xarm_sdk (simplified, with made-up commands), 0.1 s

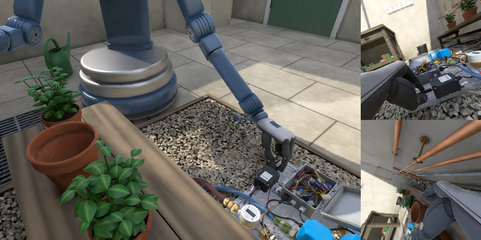R 832 -105 552, 2 100 1, 91 -1 -42, 136, tips 21 -15 175, 30 148 177, 6 149 178, -18 150 173, -40 147 146. L 640 788 89, 48 11 -87, -58 -71 -41, 0, tips 22 -53 176, 23 -82 178, 10 -64 89, -14 -61 80, -31 -59 72. Camera 1295 484 775, -80 -10 -59, -11 99 -2
right.set_servo_cartesian([831.6, -105.2, 552.4, -88.8, -65.1, -2.0])
right.set_gripper_position(850)
right.move_thumb(21.2, -15.5, 175.3)
right.move_index(29.9, 148.5, 177.0)
right.move_middle(5.6, 149.2, 177.9)
right.move_ring(-17.8, 149.7, 172.7)
right.move_little(-39.9, 147.0, 145.9)
left.set_servo_cartesian([640.4, 787.9, 89.3, -154.7, -16.2, -46.7])
left.set_gripper_position(0)
left.move_thumb(22.2, -52.9, 176.3)
left.move_index(22.8, -81.5, 178.2)
left.move_middle(9.5, -64.2, 89.2)
left.move_ring(-14.0, -61.2, 79.6)
left.move_little(-31.0, -59.1, 72.4)

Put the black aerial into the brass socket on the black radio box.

right.set_servo_cartesian([831.5, -106.1, 552.5, -88.6, -65.2, -2.2])
left.set_servo_cartesian([640.5, 786.0, 91.3, -157.8, -10.5, -45.0])
left.set_gripper_position(18)
left.move_thumb(22.2, -47.9, 176.3)
left.move_index(21.8, -85.5, 178.1)
left.move_middle(9.5, -64.2, 90.2)
left.move_ring(-14.0, -61.2, 80.6)
left.move_little(-30.4, -59.1, 72.9)
